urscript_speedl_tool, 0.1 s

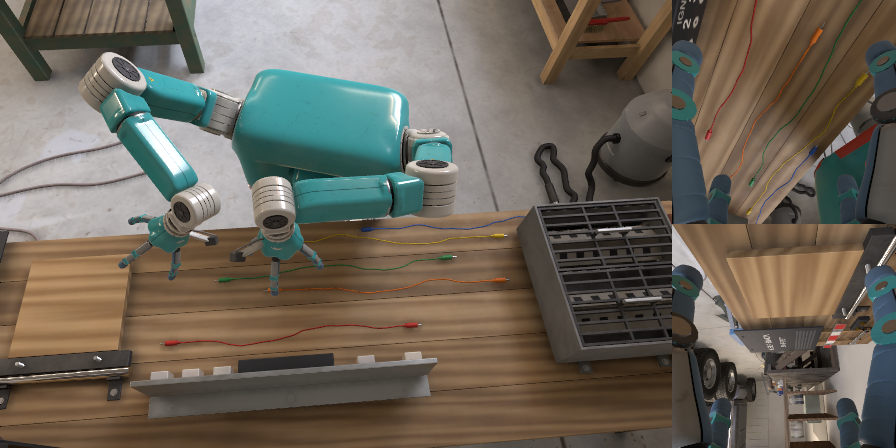R -387 922 445, -63 78 -5, -52 -47 -71, 126, tips 0 -73 123, 72 0 123, 0 72 123, -72 0 123. L -96 875 402, 0 100 0, -98 0 22, 126, tips 0 73 123, 73 0 123, 0 -73 123, -73 0 123. Base. Camera 2015, 1 88 48, 100 -1 0

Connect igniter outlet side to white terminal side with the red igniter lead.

speedl(in_tool([0.005, -0.004, -0.003, -0.04, -0.03, -0.16]), a=5) # right
rq_move(0) # right
set_thumb([0.000, 0.000, 0.000]) # right
set_index([0.000, 0.000, 0.000]) # right
set_middle([0.000, 0.000, 0.000]) # right
set_ring([0.000, 0.000, 0.000]) # right
speedl(in_tool([0.000, 0.000, 0.000, 0.00, 0.00, 0.00]), a=5) # left
rq_move(0) # left
set_thumb([0.000, 0.000, 0.000]) # left
set_index([0.000, 0.000, 0.000]) # left
set_middle([0.000, 0.000, 0.000]) # left
set_ring([0.000, 0.000, 0.000]) # left
set_base([0.000, 0.000, 0.00])
